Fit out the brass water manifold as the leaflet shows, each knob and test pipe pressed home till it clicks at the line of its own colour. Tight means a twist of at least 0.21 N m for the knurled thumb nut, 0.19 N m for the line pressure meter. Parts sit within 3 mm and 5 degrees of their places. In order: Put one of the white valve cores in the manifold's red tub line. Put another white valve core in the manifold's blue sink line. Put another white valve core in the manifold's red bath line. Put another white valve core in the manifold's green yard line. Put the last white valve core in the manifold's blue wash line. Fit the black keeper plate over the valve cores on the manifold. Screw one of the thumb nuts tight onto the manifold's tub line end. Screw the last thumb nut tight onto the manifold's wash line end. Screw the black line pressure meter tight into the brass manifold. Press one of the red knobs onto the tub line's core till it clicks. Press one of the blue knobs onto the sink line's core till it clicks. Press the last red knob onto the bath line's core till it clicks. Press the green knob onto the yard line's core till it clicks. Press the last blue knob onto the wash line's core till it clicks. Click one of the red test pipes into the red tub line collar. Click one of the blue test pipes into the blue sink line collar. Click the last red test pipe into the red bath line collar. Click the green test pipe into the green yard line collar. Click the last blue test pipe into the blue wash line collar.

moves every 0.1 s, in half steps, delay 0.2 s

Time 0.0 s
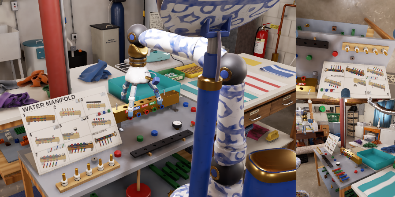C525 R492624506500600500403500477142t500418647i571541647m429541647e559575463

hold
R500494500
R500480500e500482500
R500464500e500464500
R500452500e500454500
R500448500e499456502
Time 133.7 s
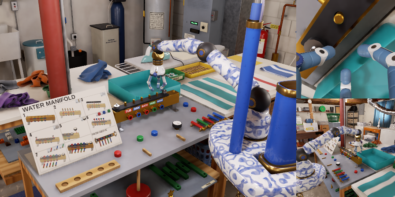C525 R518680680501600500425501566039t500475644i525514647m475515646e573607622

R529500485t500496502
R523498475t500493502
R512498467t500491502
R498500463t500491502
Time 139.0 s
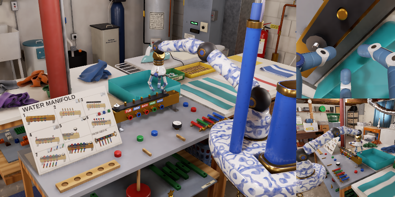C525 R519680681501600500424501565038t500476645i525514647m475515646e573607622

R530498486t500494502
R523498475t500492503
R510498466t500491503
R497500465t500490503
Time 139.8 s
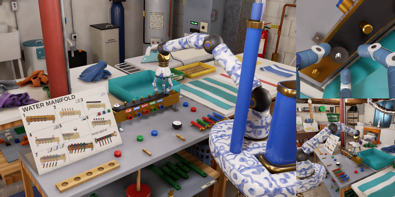C525 R523680674501600500424501565045t500466648i525514647m475515646e579597618

Rt500504499
Rt500504499
Rt500505499
R496500502t500505499
R492500505t500505499
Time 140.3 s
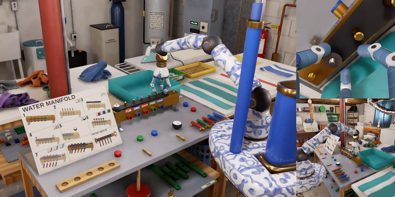C525 R521680672501600500424501565044t500467647i525514647m475515646e577598618

R490500505t500506499
R488500507
R487502509t500507498
R490502512t500508498
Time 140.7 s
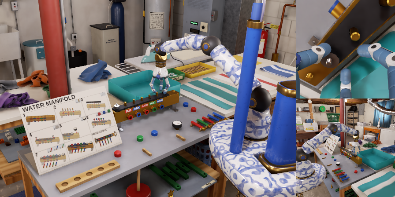C525 R520680673501600500424501565044t500466647i525514647m475515646e576599618

R493502515t500509498
R495500516t500509498
R495500518t500509498
R500500519t500507498
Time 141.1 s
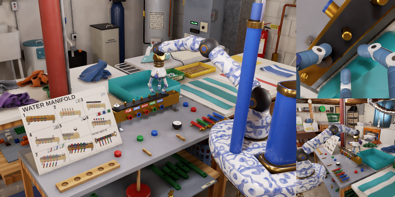C525 R517681673501600499424501565043t500468647i525514647m475515646e575602619

R503500521
R507500519t500502499
R506498516t500498500
R504500512t500495501
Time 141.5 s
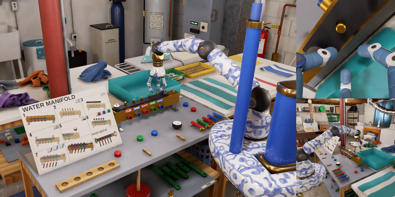C525 R516681676501600500424501565037t500477645i525514647m475515646e573605620

R507500512t500494502
R510500511t500493502
R511500509t500492502
R511500509t500491503
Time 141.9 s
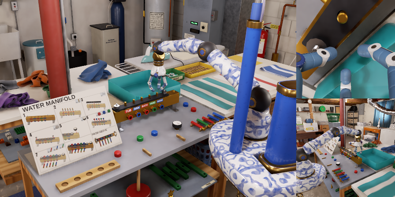C525 R517681679501600500424501565037t500477644i525514647m475515646e574607622

R513502506t500490503
R513502501t500490503
R514502500t500489503
R516502498t500487503
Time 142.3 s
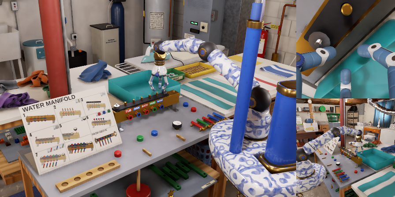C525 R519680681501600500424500565038t500476645i525514647m475515646e574607622

R517502496t500486504
R514500493t500485504
R510500488t500486503
R509500487t500488502
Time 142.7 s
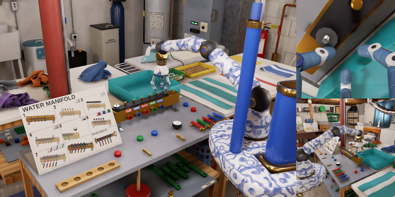C525 R522681682501600500424500565040t500473646i525514647m475515646e576605623

R508500488
R506500487t500498500
R503500488t500502500
R503498488t500507499
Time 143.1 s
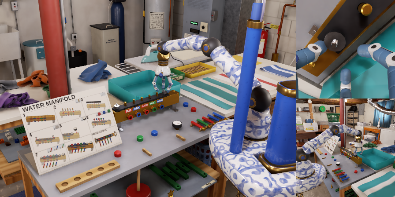C525 R524681680501600500424501565048t500461648i525514647m475515646e578602621

R503498488t500509498
R502500489t500509498
R498500489t500507498
R494498487t500506499
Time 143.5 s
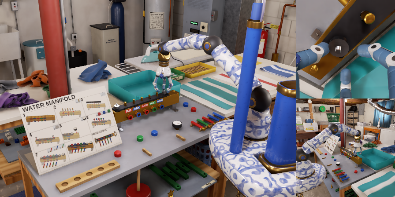C525 R525681677501600500424501565045t500465648i525514647m475515646e579599620

R493498486t500506499
R491500487t500507499
R489500491
R485500493t500507498
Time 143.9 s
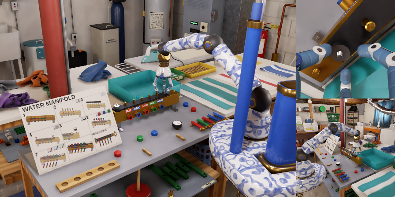C525 R525681675501600500424501565043t500468647i525514647m475515646e579597619

R484500495
R485500497t500508497
R486500500t500509497
R484500502t500510497
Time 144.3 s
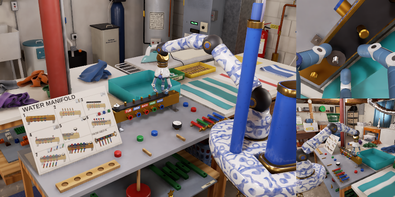C525 R522681673501600500424501565043t500468648i525514647m475515646e578597618

R485500505t500511497
R486500507
R487500509t500512496
R487500513t500513496
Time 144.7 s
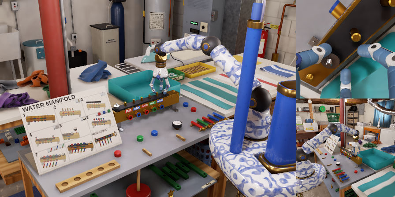C525 R520681673501600499424501565044t500468647i525514647m475515646e576599618

R489500517
R491498521t500514496
R493500522
R502502501500500500500t500517495
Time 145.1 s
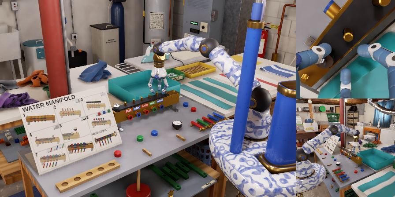C525 R518681673501600499424501565044t500467648i525514647m475515646e575602619

Rt500518494
R504500500t500507497
Rt500499500
Rt500496502
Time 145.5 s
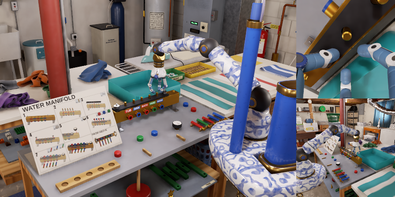C525 R518681674501600499425502566034t500482643i525514647m475515646e575602619

Rt500494502
R502498501t500492503
R500488500498500499500t500491503
R501474498t500491503
R515468495498502499500t500492502
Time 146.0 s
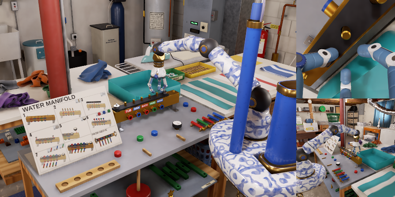C525 R517681674501600499424501565036t500479644i525514647m475515646e574602619

R532472494
R542492494500500500500t500499500
R543512492t500501500
R528526494502500501500t500502500
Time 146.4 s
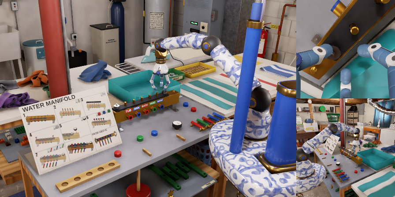C525 R522675673501600498425502566043t500469647i525514647m475515646e577599618

R511530498
R501522498
hold
R500500500
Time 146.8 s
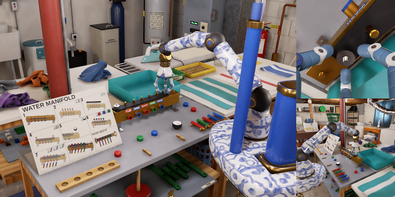C525 R526681672501600499425501566041t500471647i525514647m475515646e581594617

hold
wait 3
R498500499
hold
hold
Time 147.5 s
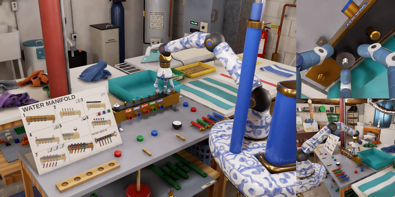C525 R526681672501600499425501566041t500471647i525514647m475515646e580594617

hold
R500498500500502500500t500505500i495498500m504498500
R502498501500506500500
R502498501500508500500t500505500i495497500m504498500
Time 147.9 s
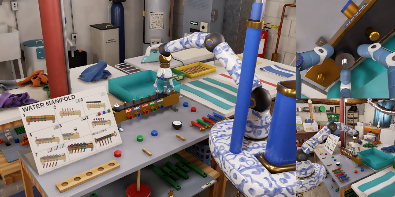C525 R526681672501600499425501566041t500471647i525514647m475515646e580595617

R502500501500508500500t500505500i496497500m504497500
R500500500500508500500t500505500i496497500
R500500500500510500500t500505500i495497500m504497500
R500498500500516500500t500500499i495497500m504498500
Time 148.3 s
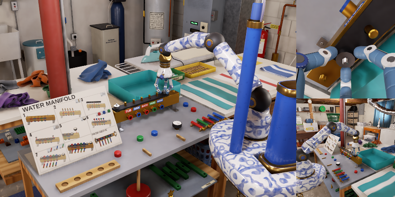C525 R526681672501600499428501569030t500477647i520511647m480512646e580594617

R502498501500526500500t500504498i495497498m504498498
R502500501500536500500t500512495i487493493m512493494
R503500499500544500500t500518492i478489487m519488488
R500500500500546500500t500519491i475489485m520485487
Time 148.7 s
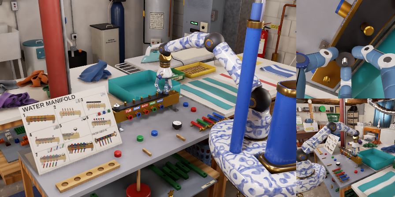C525 R526681672501600499437501578025t500479647i518509648m482511647e580594617

R500498500500548500500t500517491i474491485m519483487
R500498500501548498500i473493485m517482488
R500498500501546498500i473494485m516481488
R500498500500536500500i472495485m514479488
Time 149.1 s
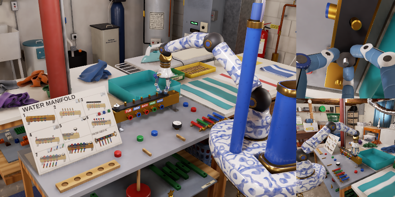C525 R526681672500600498465502594022t500482646i519506647m486514645e578594615

R500498500500524500500
R500498500500518500500i472496485m513477488
R500498500500518500500
R500500500500496500500m512476488
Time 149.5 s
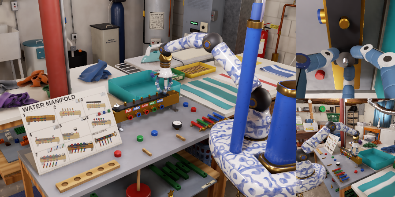C525 R526681672500600498490502600022t500481646i518506646m487514645e577594614

hold
Rt501518491i474495486m512475488
hold
hold
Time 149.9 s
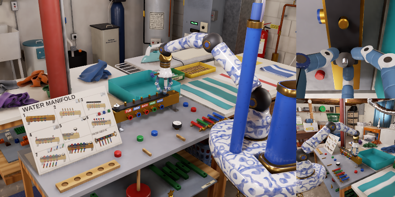C525 R526681672500600498490502600022t500480646i516508646m486513645e577595615

Rt500511495i485495493m510487493
Rt500502499i497499499m501497499
Rt500499500i501500500m499500500
Rt500499500i501501500m498500500
R501500498t500498500i501501500m498500500
Rt500498500i502501500m498500500
Rt500493500i507504500m492501500
Rt500488500i513507500m485504500
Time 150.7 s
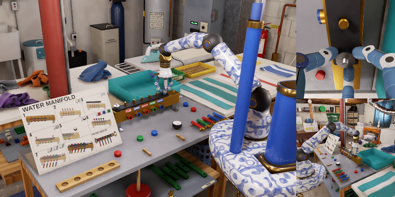C525 R526681672500600498491502600026t500478647i518510647m484515646e577594614

Rt500486500i514508500m484505500
Rt500490500m489504500
Ri505503500m495501500
hold
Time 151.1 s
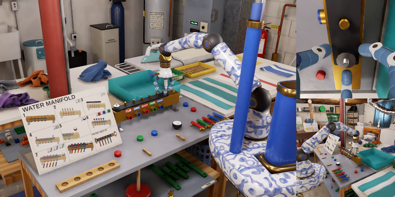C525 R526681672500600498491502600051t500466647i529516647m471518646e577594614

R500492500
R500476500
R500456500500494500500
R501436498500484500500
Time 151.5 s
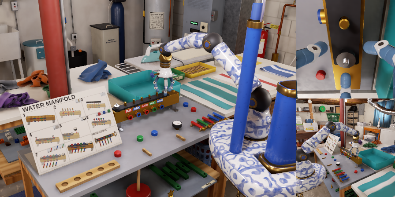C525 R526681672500600498491502600061t500461647i534519647m467519646e577594614

R503420492500468500500
R505406482500450500500
R511402469500436500500
R516410453500428500500
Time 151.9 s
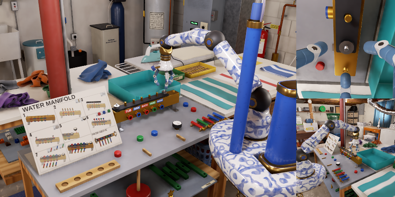C525 R526668671500600499479501598061t500461647i534519647m467519646e580591612

R519426441498426499500
R521444430498424499500
R523462424500424500500
R526478419500426500500
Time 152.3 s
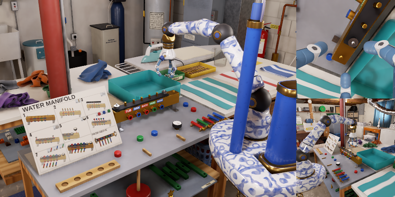C525 R529649662500600499435501576061t500461647i534519647m467519646e587581606

R526492419499426497500
R525506421499426497500
R523520424498426499500
R522534429497426501500
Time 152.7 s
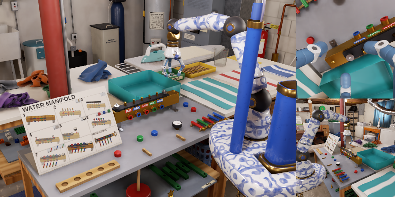C525 R534644646501600501405500531061t500461647i534519647m467519646e597571595

R520548436497424501500
R519558445498424499500
R516568453498426499500
R512574463498426499500
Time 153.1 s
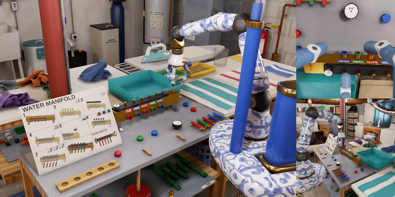C525 R538649633500600501401500483061t500461647i534519647m467519646e603566587

R512582470500426500500
R509588479499426502500
R507592485499428502500
R503592492500434500500
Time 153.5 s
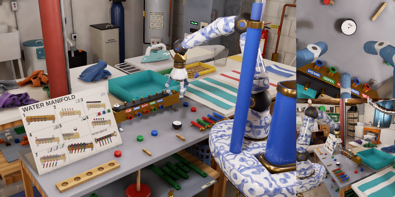C525 R541667623501600501430501429061t500461647i534519647m467519646e604566587

R502586497500442500500
R501574498500456500500
R501562498499468502500
R500548500501480503500
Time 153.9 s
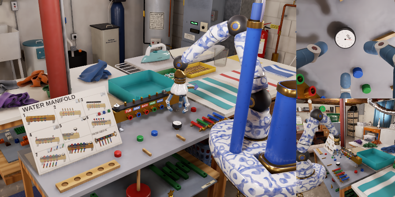C525 R542684621501600500467500406061t500461647i534519647m467519646e598571596

R500534500502490501500
R500516500
hold
hold
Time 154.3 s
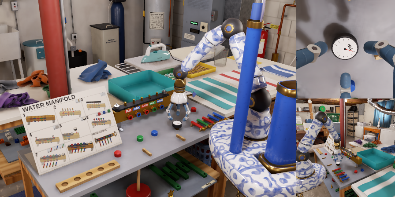C525 R542697621500600500488500401061t500461647i534519647m467519646e594575602

hold
hold
R500512500
R499526502
R499534502
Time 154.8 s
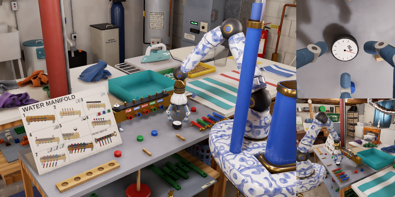C525 R542698621500600500488500401061t500461647i534519647m467519646e594575602

R499534502499500502500
R500528500
R500522500
hold
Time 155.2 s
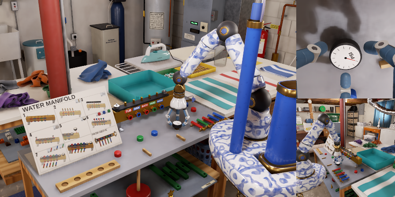C525 R541704621500600500488500401061t500461647i534519647m467519646e590578605

hold
R502500501
hold
R500500500
hold
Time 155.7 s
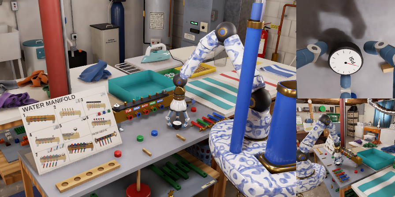C525 R542707621499600500488500401061t500461647i534519647m467519646e589580606

Rt500505500i495498500m504498500
hold
Rt500505500i495498500
Rt500505500i496497500m504498501
Rt500505500i496497500
Rt500501500i496497500m504498500
